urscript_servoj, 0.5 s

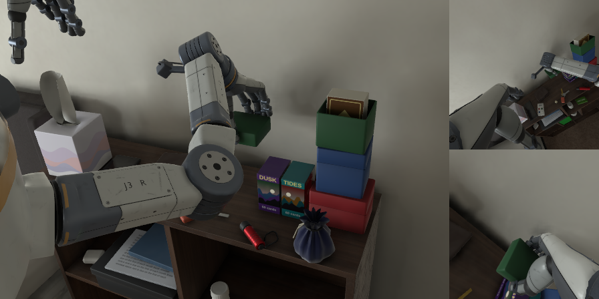R joints 68 34 -49 78 38 -85 25, 600 -229 151, -1 -19 -98, 100 -1 -1, 72, tips 15 4 125, 21 91 126, 4 92 125, -12 92 122, -27 89 109. L joints 146 9 -84 92 109 -98 85, 319 -62 419, 0 0 -100, -100 0 0, 96, tips 15 12 123, 21 -106 124, 4 -106 125, -13 -107 122, -28 -104 102. Torso joints 835. Camera -135 -589 617, 74 41 -53, 44 -89 -8
servoj([1.1937, 0.5885, -0.8589, 1.3540, 0.6656, -1.4796, 0.4354]) # right
rq_move(63) # right
set_thumb([0.015, 0.004, 0.125]) # right
set_index([0.021, 0.091, 0.126]) # right
set_middle([0.004, 0.092, 0.125]) # right
set_ring([-0.012, 0.092, 0.122]) # right
set_little([-0.027, 0.089, 0.109]) # right
servoj([2.5499, 0.1564, -1.4625, 1.6004, 1.9085, -1.7137, 1.4880]) # left
rq_move(0) # left
set_thumb([0.015, 0.012, 0.123]) # left
set_index([0.021, -0.106, 0.124]) # left
set_middle([0.004, -0.106, 0.125]) # left
set_ring([-0.013, -0.107, 0.122]) # left
set_little([-0.028, -0.104, 0.102]) # left
set_torso([0.835])

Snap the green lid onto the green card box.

servoj([1.4499, 0.6057, -0.8104, 1.2294, 0.7737, -1.6404, 0.2722]) # right
rq_move(103) # right
set_thumb([0.015, 0.036, 0.121]) # right
set_index([0.021, 0.074, 0.126]) # right
set_middle([0.005, 0.081, 0.124]) # right
set_ring([-0.012, 0.086, 0.122]) # right
set_little([-0.027, 0.090, 0.109]) # right
